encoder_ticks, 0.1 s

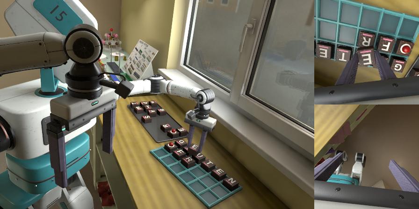R joints 155 28 -125 83 -37 102 -137, 401 -182 369, 0 0 -100, 0 -100 0, 128. L joints 88 69 -79 90 -91 100 -74, 462 439 88, -1 0 -100, -100 8 1, 45. Torso joints 276. Base. Camera 717 -503 726, -41 81 -42, 87 49 10
3816,2361,622,2992,1632,3203,484,128,3044,2834,1154,3070,1014,3180,1209,45,276,0,0,2048

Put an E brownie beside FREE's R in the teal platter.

3816,2362,623,2992,1633,3203,484,128,3039,2764,1155,3038,1001,3168,1143,44,276,0,0,2048
